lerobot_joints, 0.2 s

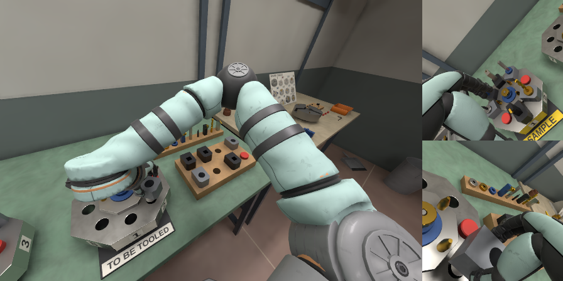R joints 117 39 -95 117 -138 120 -76, 432 -67 999, 0 0 -100, 71 -71 0, 42, tips 13 12 105, 20 66 105, 6 66 105. L joints 141 127 -77 141 153 -118 86, 271 330 1201, 0 0 -100, -100 0 0, 81, tips 13 10 103, 18 -89 104, 3 -90 105. Torso joints 230. Base. Head -36 31. Camera 141 -51 1368, 61 -50 -61, -58 -81 8
{"right_j1.pos": 117.0, "right_j2.pos": 39.3, "right_j3.pos": -95.0, "right_j4.pos": 117.0, "right_j5.pos": -138.1, "right_j6.pos": 119.7, "right_j7.pos": -76.4, "right_grip.pos": 52, "right_thumb_x.pos": 12.6, "right_thumb_y.pos": 11.9, "right_thumb_z.pos": 104.8, "right_index_x.pos": 19.7, "right_index_y.pos": 66.2, "right_index_z.pos": 105.4, "right_middle_x.pos": 6.0, "right_middle_y.pos": 66.3, "right_middle_z.pos": 105.1, "left_j1.pos": 141.5, "left_j2.pos": 127.1, "left_j3.pos": -77.2, "left_j4.pos": 140.6, "left_j5.pos": 152.8, "left_j6.pos": -118.2, "left_j7.pos": 85.8, "left_grip.pos": 100, "left_thumb_x.pos": 12.7, "left_thumb_y.pos": 10.3, "left_thumb_z.pos": 103.3, "left_index_x.pos": 17.8, "left_index_y.pos": -89.0, "left_index_z.pos": 104.3, "left_middle_x.pos": 3.4, "left_middle_y.pos": -89.5, "left_middle_z.pos": 105.3, "t1.pos": 230.3, "forward.pos": 0.0, "left.pos": 0.0, "turn_left.pos": 0.0, "pan.pos": -35.7, "tilt.pos": 31.1}

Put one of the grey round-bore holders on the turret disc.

{"right_j1.pos": 116.8, "right_j2.pos": 39.5, "right_j3.pos": -94.6, "right_j4.pos": 116.7, "right_j5.pos": -137.5, "right_j6.pos": 119.5, "right_j7.pos": -76.9, "right_grip.pos": 33, "right_thumb_x.pos": 15.9, "right_thumb_y.pos": 48.8, "right_thumb_z.pos": 92.6, "right_index_x.pos": 17.9, "right_index_y.pos": 46.9, "right_index_z.pos": 101.3, "right_middle_x.pos": 5.2, "right_middle_y.pos": 48.0, "right_middle_z.pos": 99.1, "left_j1.pos": 141.5, "left_j2.pos": 127.2, "left_j3.pos": -77.2, "left_j4.pos": 140.6, "left_j5.pos": 152.8, "left_j6.pos": -118.2, "left_j7.pos": 85.7, "left_grip.pos": 100, "left_thumb_x.pos": 12.7, "left_thumb_y.pos": 10.3, "left_thumb_z.pos": 103.3, "left_index_x.pos": 17.8, "left_index_y.pos": -89.0, "left_index_z.pos": 104.3, "left_middle_x.pos": 3.4, "left_middle_y.pos": -89.5, "left_middle_z.pos": 105.3, "t1.pos": 230.6, "forward.pos": 0.0, "left.pos": 0.0, "turn_left.pos": 0.0, "pan.pos": -35.7, "tilt.pos": 31.1}
